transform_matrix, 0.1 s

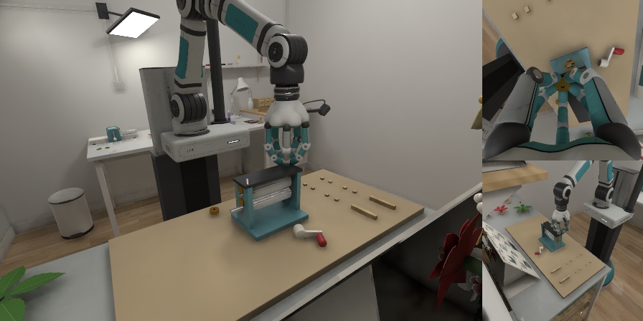R 550 81 162, 0 0 -100, 25 -97 0, 20, tips 0 -19 146, 17 -6 146, 11 15 146, -10 14 146, -17 -6 146. Base. Camera 1000 -302 373, -82 46 -34, 50 86 -6
matrix: 0.967 0.254 -0.002 0.550 0.254 -0.967 0.000 0.081 -0.002 0.000 -1.000 0.162; gripper: 0.020; thumb: 0.000 -0.019 0.146; index: 0.017 -0.006 0.146; middle: 0.011 0.015 0.146; ring: -0.010 0.014 0.146; little: -0.017 -0.006 0.146
base: 0.000 0.000 0.000

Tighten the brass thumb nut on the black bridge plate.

matrix: 0.983 -0.186 -0.002 0.550 -0.186 -0.983 0.000 0.081 -0.002 0.001 -1.000 0.162; gripper: 0.005; thumb: 0.000 -0.007 0.140; index: 0.000 0.001 0.136; middle: 0.002 0.000 0.137; ring: -0.001 -0.002 0.136; little: -0.001 0.000 0.136
